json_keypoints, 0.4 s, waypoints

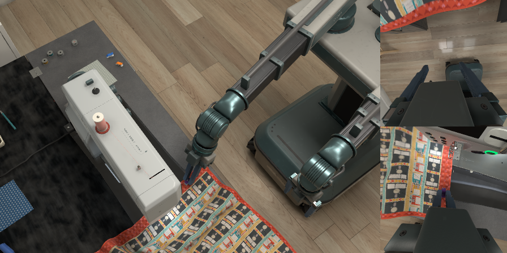R 770 -10 25, 41 8 -91, 18 -98 0, 10. L 545 233 4, 0 0 -100, 0 -100 0, 80. Camera 1016 380 1190, -27 -40 -88, -82 58 -2
{"right": {"points": [721.7, -18.9, 134.6, 767.8, 4.8, 25.3, 773.1, -24.4, 25.3]}, "left": {"points": [545.4, 233.2, 124.1, 545.1, 183.2, 4.1, 545.1, 283.2, 4.1]}}

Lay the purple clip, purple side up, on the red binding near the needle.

{"right": {"points": [727.7, -19.8, 132.5, 769.5, 2.7, 21.4, 774.6, -24.9, 21.2]}, "left": {"points": [545.4, 232.6, 123.8, 545.3, 182.7, 3.8, 545.3, 282.7, 3.9]}}
